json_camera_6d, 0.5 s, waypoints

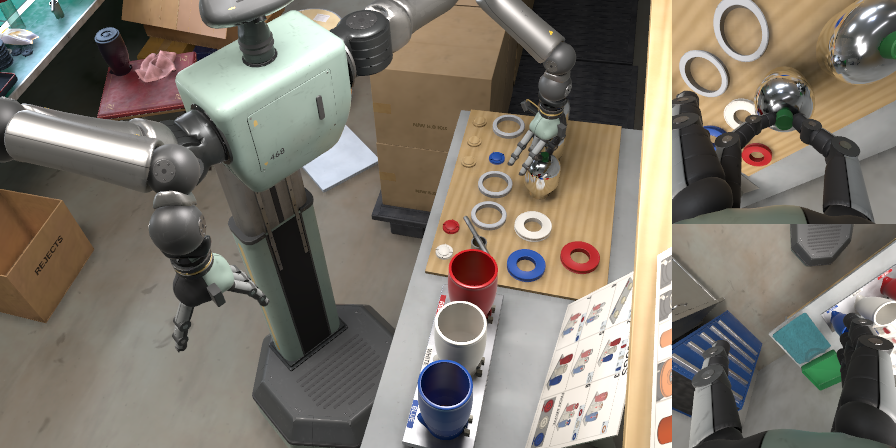R -193 152 1126, 11 63 77, 78 -54 33, 126, tips 0 -75 145, 23 74 147, 0 74 147, -23 74 147. L 562 -190 1837, 12 64 76, 86 -45 24, 15, tips 0 18 144, 23 -94 136, 0 -15 145, -23 -95 136. Base. Camera 2300, -12 -63 -76
{"right": {"position": [-0.193, 0.152, 1.126], "rotation": [-0.620, -0.559, 0.551, 0.777, -0.538, 0.328], "gripper": 0.126, "thumb": [0.000, -0.075, 0.145], "index": [0.023, 0.074, 0.147], "middle": [0.000, 0.074, 0.147], "ring": [-0.023, 0.074, 0.147]}, "left": {"position": [0.562, -0.190, 1.837], "rotation": [-0.494, -0.627, 0.602, 0.861, -0.451, 0.236], "gripper": 0.015, "thumb": [0.000, 0.018, 0.144], "index": [0.023, -0.094, 0.136], "middle": [0.000, -0.015, 0.145], "ring": [-0.023, -0.095, 0.136]}, "base": [0.000, 0.000, 0.000]}

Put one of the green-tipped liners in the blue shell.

{"right": {"position": [-0.193, 0.152, 1.126], "rotation": [-0.620, -0.559, 0.551, 0.776, -0.539, 0.327], "gripper": 0.126, "thumb": [0.000, -0.075, 0.145], "index": [0.023, 0.074, 0.147], "middle": [0.000, 0.074, 0.147], "ring": [-0.023, 0.074, 0.147]}, "left": {"position": [0.558, -0.202, 1.812], "rotation": [-0.494, -0.627, 0.602, 0.861, -0.451, 0.236], "gripper": 0.001, "thumb": [0.000, 0.007, 0.140], "index": [0.023, -0.080, 0.144], "middle": [0.000, 0.002, 0.139], "ring": [-0.023, -0.081, 0.144]}, "base": [0.000, 0.000, 0.000]}
